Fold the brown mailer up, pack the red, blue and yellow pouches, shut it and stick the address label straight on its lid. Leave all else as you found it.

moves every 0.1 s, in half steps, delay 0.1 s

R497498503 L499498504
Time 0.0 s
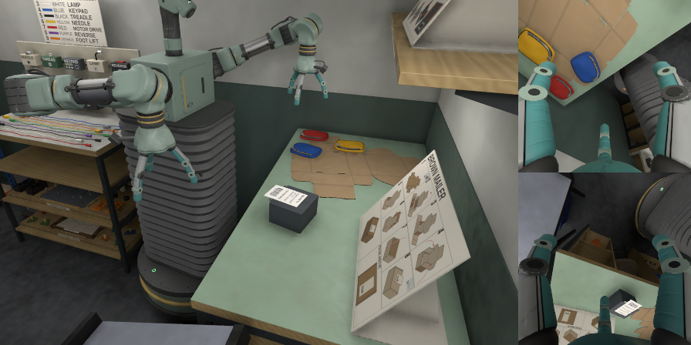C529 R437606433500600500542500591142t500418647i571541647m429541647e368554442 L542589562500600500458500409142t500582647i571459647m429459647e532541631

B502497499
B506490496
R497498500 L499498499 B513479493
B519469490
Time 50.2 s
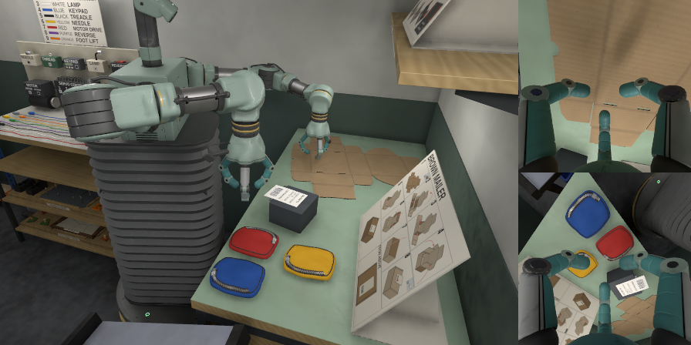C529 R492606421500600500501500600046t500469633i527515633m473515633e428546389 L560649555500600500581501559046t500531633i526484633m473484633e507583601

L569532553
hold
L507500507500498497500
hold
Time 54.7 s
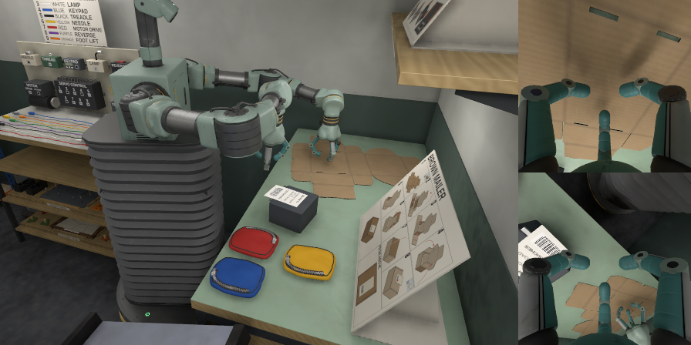C529 R506624495493598516509485598046t500469633i527515633m473516633e487565419 L569654561500600500578500563046t500531633i526484633m473484633e508585596

R506488500482500493500e513450533
R504488499484500493500e510456530
R503490497487500493500e507466524
R501490499490500496500e506474520
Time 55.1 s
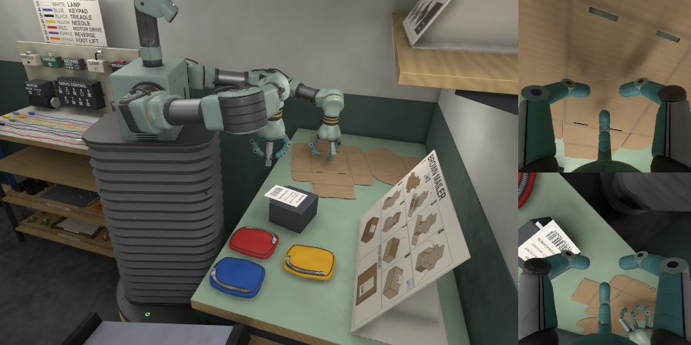C529 R508622494497600505508495600046t500469633i527515633m473515633e490555425 L569654561500600500578500563046t500531633i526484633m473484633e508585596

R500494500493500496500e504484513
R500496500
hold
hold
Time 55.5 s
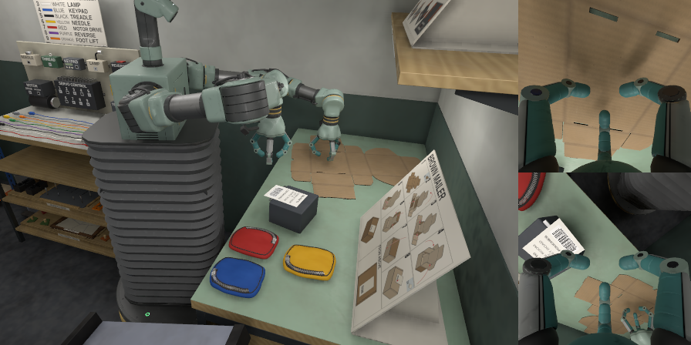C529 R509622494500600500508500600046t500469633i527515633m473515633e490551427 L569654561500600500578500563046t500531633i526484633m473484633e508585596

hold
hold
hold
R497498500
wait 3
R514504511503502500500 L496512501
R531510523506502500500 L496526501
R547516533506500500500 L496536499
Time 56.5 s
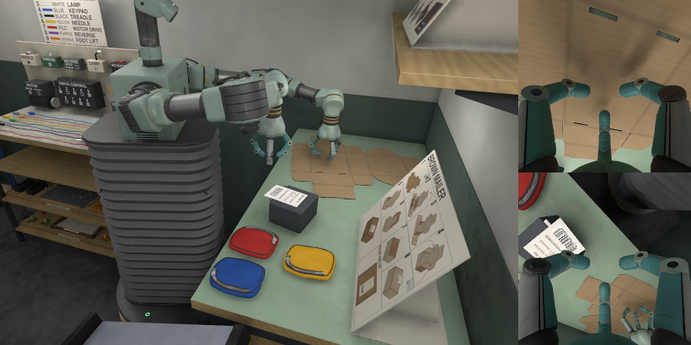C529 R509622494500600500508500600046t500469633i527515633m473515633e490552427 L569654561500600500578500563046t500531633i526485633m473484633e508585596

R551518534507500499500 L494534494
R549518536507500499500 L490522484
R548516534507500499500 L485512476
R548518534507500499500 L479512465500498500500
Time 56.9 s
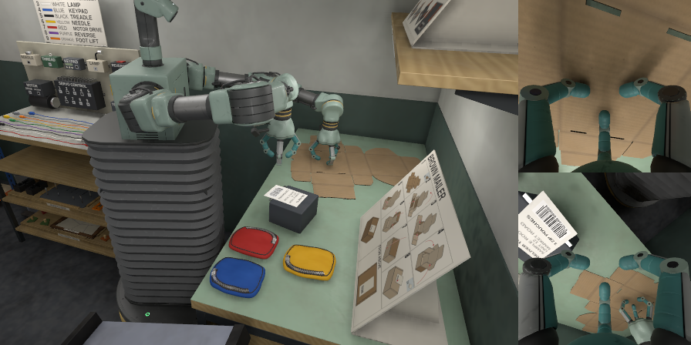C529 R518625501500600505509495599046t500469633i527515633m473515633e495556433 L569659560500600500578500563045t500531632i527486631m474485632e508588594

R551518534507500499500 L476512462
R551518534507500499500 L476510462t500500501i501498502
R549518533507500499500 L478506463500498503500i501497502m497498502
R548522531507500499500 L480488474t500500502i502496503
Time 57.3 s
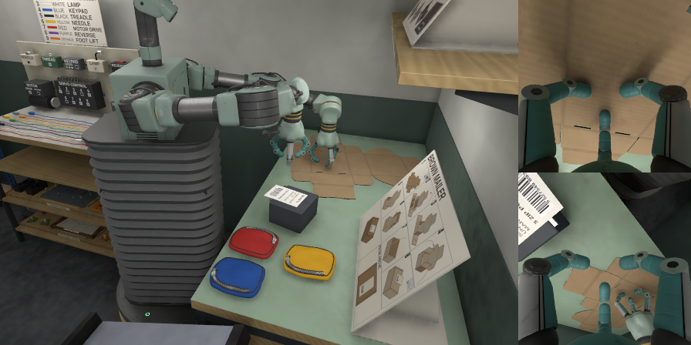C529 R527629507500600509509491599046t500469633i527515633m473516633e499560439 L567659555501600500577499564043t500531632i526487631m475486631e508589593

R545526531507502499500 L482468490499494501500m497497503
R537532526507500499500 L474456528496480501500m497497502
R527534521 L464452569494462503500i501500500m500499500
R515538516503500497500 L450462600491448506500t500500499i500501499m501501499
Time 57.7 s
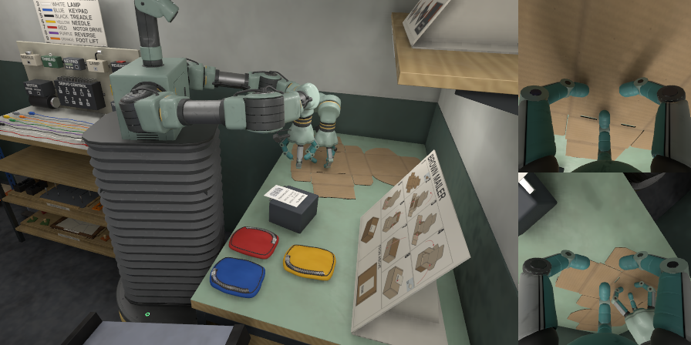C529 R535634511500599513509487599046t500469633i527515633m473516633e501565443 L564654554500600499573501569048t500531634i527483634m472483634e507586601

R510542513 L444472614489440506500e460510633
R506546509 L440478619489436506500i499501499
R504546504 L439482620490436507500
R503546503 L440480619490436507500
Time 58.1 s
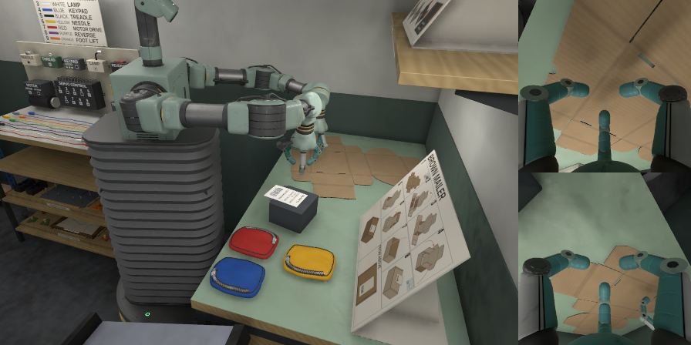C529 R537642514501599513509486599046t500469633i527515633m473516633e503570445 L554650574499600492544507590047t500531633i527484633m473484633e498587625

R501546501 L443486613490438507500
R500546503 L456508583491454506500
R503542503 L473530549494472503500
R501530501 L487532518499488501500
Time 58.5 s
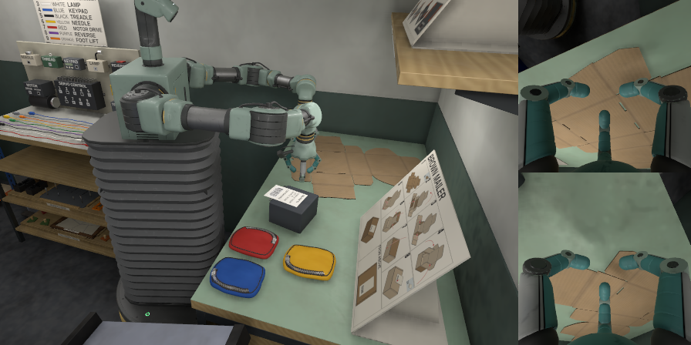C529 R538649514501599513509486599046t500469633i527515633m473516633e503575446 L546648590499599487514513598046t500531633i527484633m473484633e489588639

hold
hold
L496498499500500500500
hold
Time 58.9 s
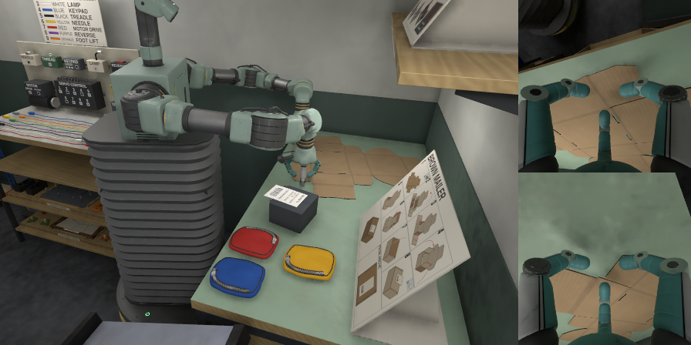C529 R539653515501599513509486599046t500469633i527515633m473516633e503577447 L545653593499599486509514599046t500531633i527484633m473484633e487591641

L497496500
hold
hold
R499498496
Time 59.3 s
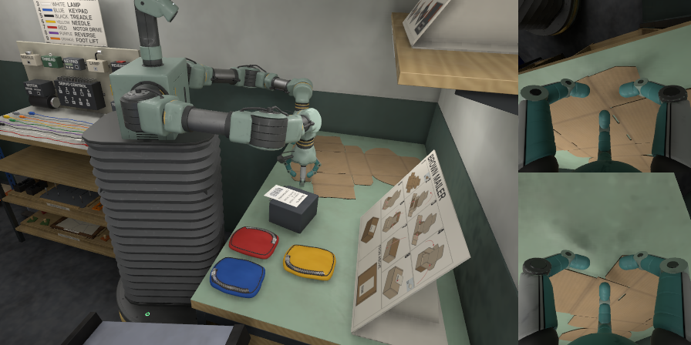C529 R539653515501599513509486599046t500469633i527515633m473516633e503577447 L545653593499599486509514599046t500531633i527484633m473484633e487591641

hold
hold
hold
R504500521 L508500517500502500500
R513504544500502500500 L520504537
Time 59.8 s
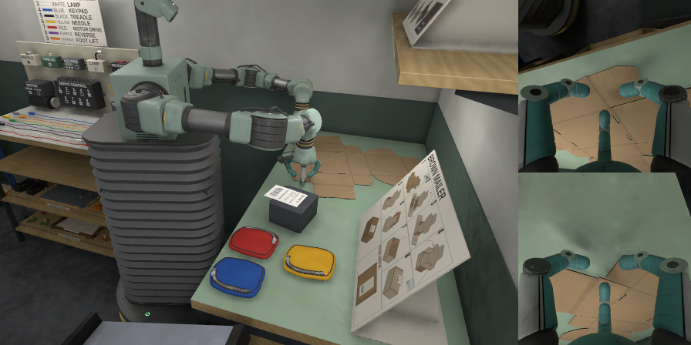C529 R539653514501599514509486599046t500469633i527515633m473515633e503577448 L545653593499599486509514599046t500531633i527484633m473484633e487591641

R517508562500504500500 L527510552500502500500
R517512559 L524516550500502500500
R511518542 L515520533
R506524520 L507524513
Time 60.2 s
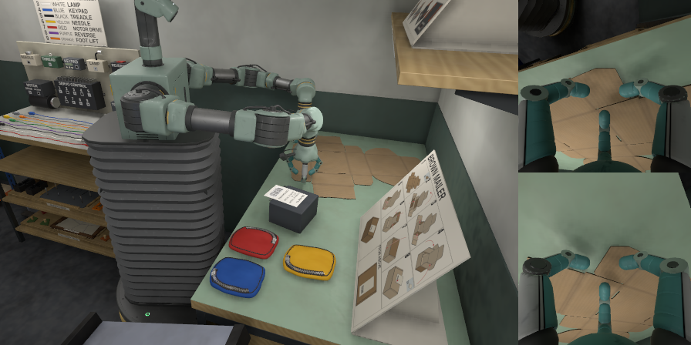C529 R541655523501599513511487599046t500469633i527515633m473516633e506579456 L549655600499599485510515598046t500531633i527484633m473484633e487591641

R500526503 L500522500
R497522497 L497518497
R497514497 L497510497
hold
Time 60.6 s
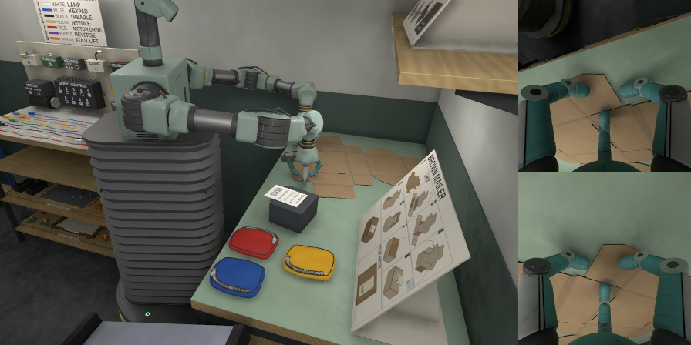C529 R542659526502599513511487598045t500469632i527515633m473516633e506582459 L550658602499599486510514598046t500531632i527484633m473484633e487593641

R497508500501500501500 L497508497
Rt500499502 Lt500501502
hold
R497506500t500499503 Lt500502503
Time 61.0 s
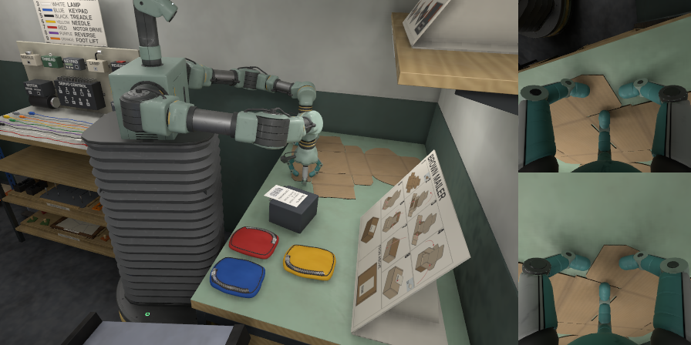C529 R542659525502599513511487599045t500470631i527515633m474515633e506582459 L550659602499599486510514599046t500530631i527484632m473484633e487593640

R497502506m499500500 L497500489
R496496513 L496496482t500502504
R497494517506500500500t500498503 L494494475496502501500
R497494517511500500500 L493494476490502501500
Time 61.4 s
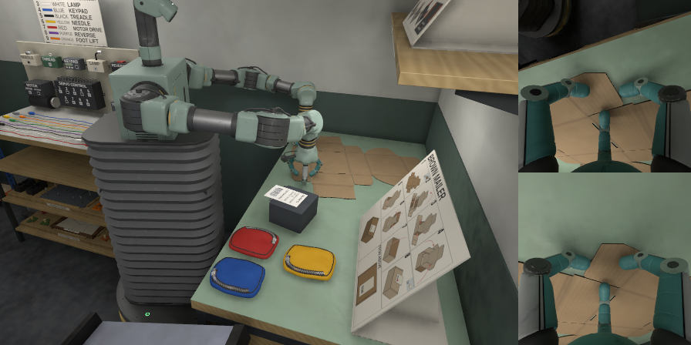C529 R542658527501599513511487599046t500469633i527516633m473515633e506582460 L550658601499599486510514599046t500531633i527484632m473484633e488593640

R499490510524500496500 L494490483477500503500
R497486503537500494500t500501501 L496486490465500504500
R496482499545500495500t500503500e475538418 L496482496455500505500t500497500
R496478496550500496500t500505499 L496480496452500505500t500495499
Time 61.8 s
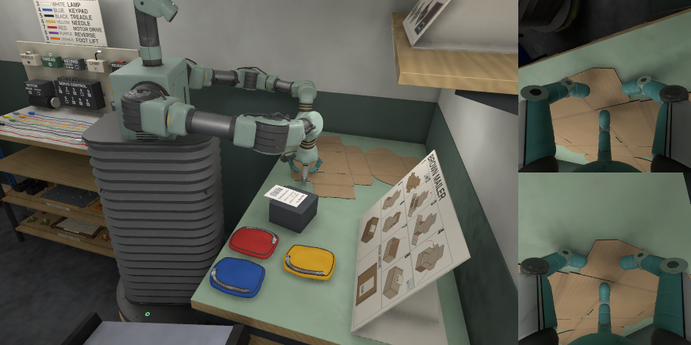C529 R542656528504595530511470595049t500465635i527516633m473515633e504586452 L550656599497596471510529595050t500536635i527484632m473484633e486594642

R496470499548500495500 L496472496452500505500t500494498
R496460504545500495500t500507498 L494462491455500505500t500493497
R497450514533498496500t500509497 L494450483466502503500t500491497
R498444527520498497500t500510496 L493446470479502501500t500490496
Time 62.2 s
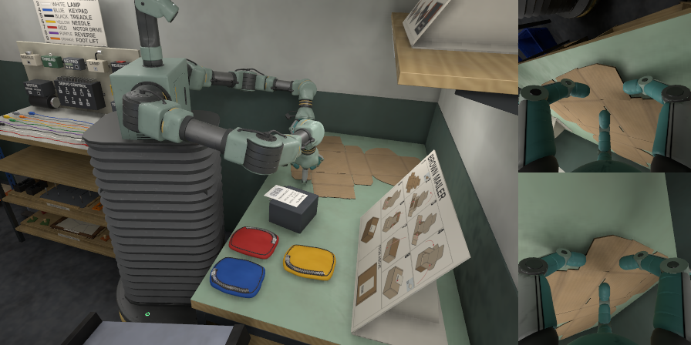C529 R543651528506586551510448585050t500463635i527516633m473515633e499591440 L550651599495586449509552585050t500537635i527484632m473484633e483596644

R500446542507498499500t500511496 L492446455490502501500t500489496
R501452555500498500500t500511497 L490454442499502501500t500489497
R503466562494498500500t500508499 L490466433506500500500
R504478564490500501500 L490478433511500500500t500498503
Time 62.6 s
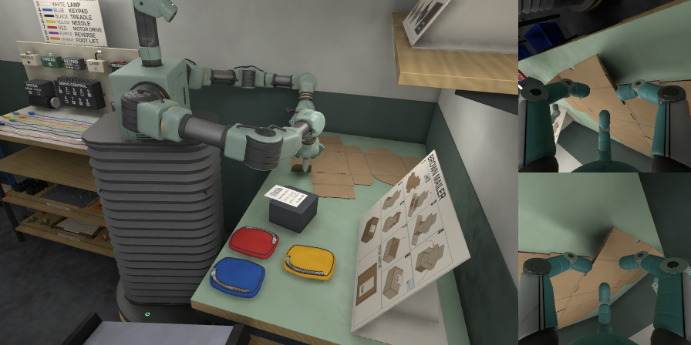C529 R543642534506585553509447584042t500475629i527516633m473515633e501588442 L549642594495584447509553584042t500525629i527484632m473484633e484594644

R504488569t500498504 L489486429t500503505
R505496571496500501500t500495505 L490496425t500506506
R505512571503500500500t500493506 L489510424499500501500t500508506
R505524568508500500500t500494504 L490524425493500501500t500507504
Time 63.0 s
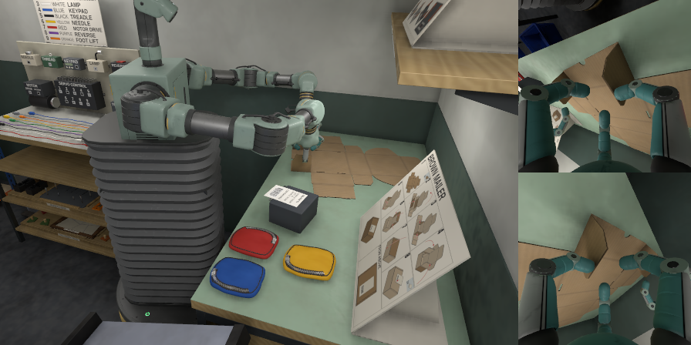C529 R545641547505587549510451586044t500473632i527516633m473515633e505585457 L548641581495587451509550586044t500528633i527484632m473484633e487594640

R504536558513500499500t500495502 L489534435487500501500t500504501
R501544547514500497500 L489542446484500501500t500503500
R500548531514500497500t500497500 L492548463486500500500
R497546520511502497500 L496546476489500500500t500502500
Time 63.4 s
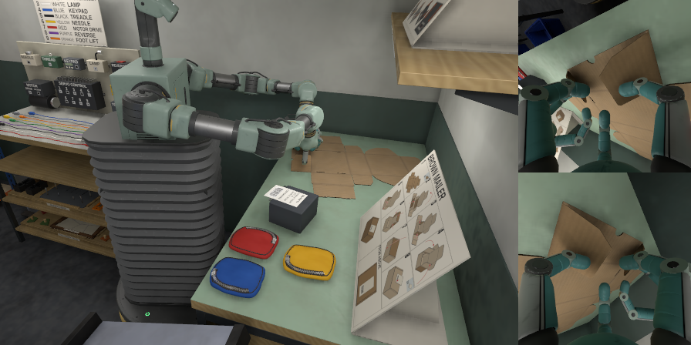C529 R545647555505584554509445583046t500469634i527516633m473515633e506590463 L547647572494583445509555583046t500531634i527484632m473484633e488599638

R499534510 L497536486492500500500
R499520504504500499500 L497522492
hold
R497514503
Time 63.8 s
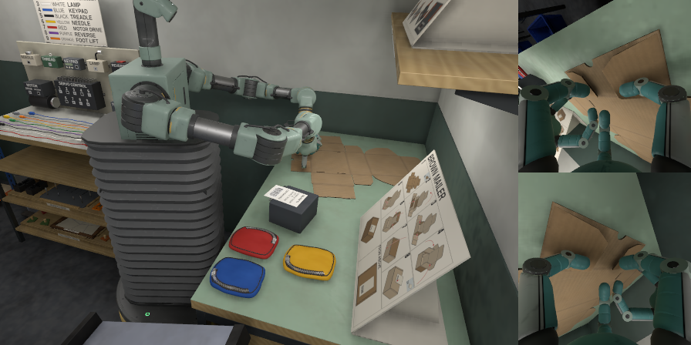C529 R545651557507582557509443581046t500469633i527516633m473515633e505596464 L547651570495582442509558581046t500531633i527484632m473484633e487603636

Rt500498502
Lt500501502
hold
R497510503t500498502 L497510494t500501502
R497496500503500500500 L497496497499500501500
R496478493499500501500 L497478503501500501500
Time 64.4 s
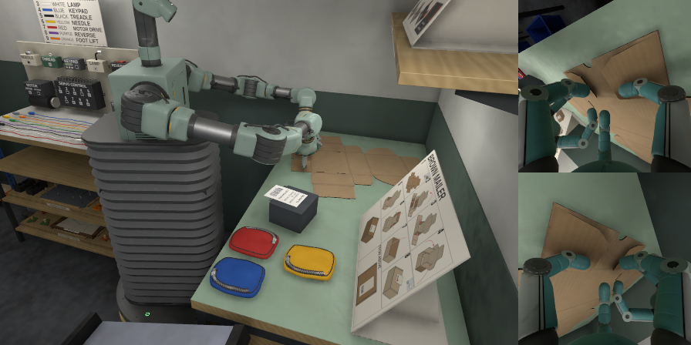C529 R546651557507582556509443582046t500469633i527516633m473515633e505595464 L547651570495582443509557582046t500530633i527484632m473484633e488603636

R494452477493500501500 L499452518507500501500
R492428458487500501500 L500428537513500499500
R489414443479500501500 L500414551521502496500
R488420439472500503500t500501499 L500418557530502496500t500500499
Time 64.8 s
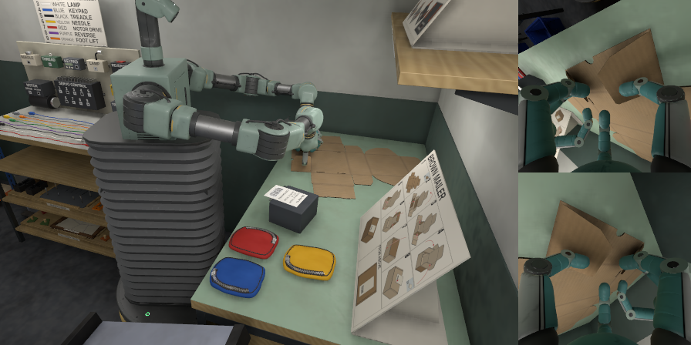C529 R545646554506585553510447584047t500468635i527516633m473515633e506590462 L547646573494584446508554584047t500532635i527484632m473484633e488598638

R486446449458500505500t500501498 L498444549542500495500t500499498
R486476460445500507500 L494474540557500495500
R486500472432500508500m501500500 L491500528569500493500t500500499
R486510477429500508500 L491510523571500492500
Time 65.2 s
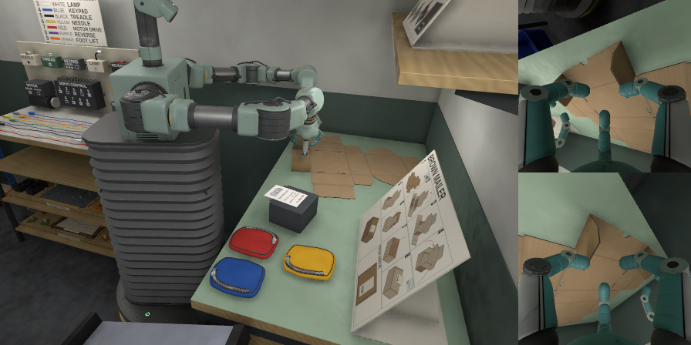C529 R543636545504594533511467594046t500469633i527516633m473515633e507575464 L547636583497594467510533594046t500531633i527484632m473484633e489586640

R489508483446500505500 L493510516552500493500
hold
hold
hold
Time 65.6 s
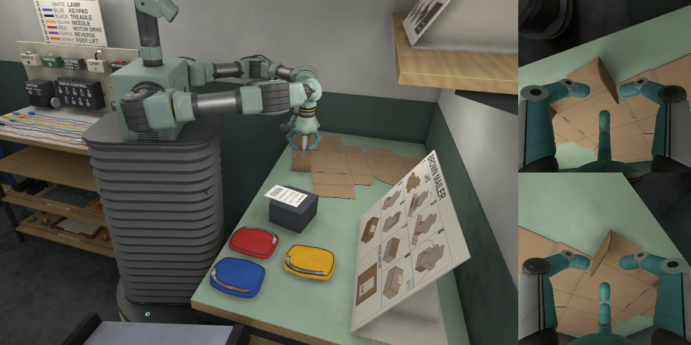C529 R542638541500600501511499599046t500469633i527516633m473515633e507566480 L547638587501600499511501599046t500531633i527484632m473484633e493579635

hold
hold
hold
L496496496
hold
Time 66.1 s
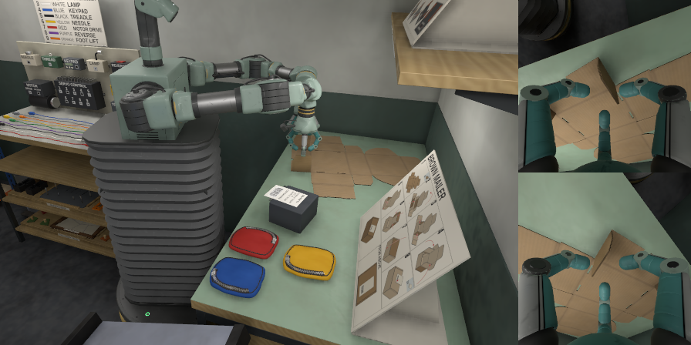C529 R542638541500600500511500599046t500469633i527516633m473515633e507565480 L546638587500600499511501599046t500531633i527484632m473484633e494579635

L496496493
hold
L497498497
hold
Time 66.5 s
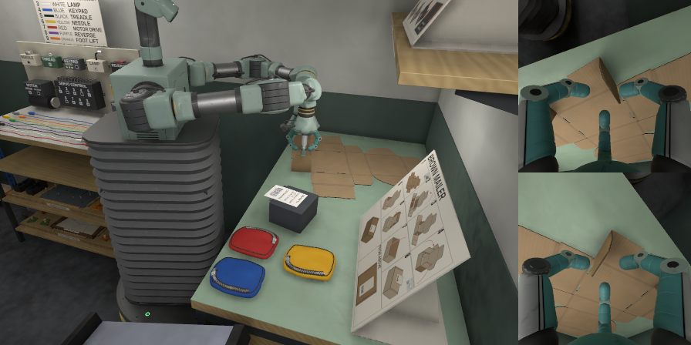C529 R542638541500600500511500599046t500469633i527516633m473515633e507565480 L546638586500600499511501599046t500531633i527484632m473484633e494579634

hold
R497524497t500504500i495497500m505497500 L499524501t500497500i496503500m504503500
R497552497 L499550504
R497574494t500503500 L499572507t500497500i496503500m505503500
R499576496t500506500i495497500m505497500 L500574508t500494500i496502500m505502500
R497566494i495497500m505497500 L499566507i496502500m505502500
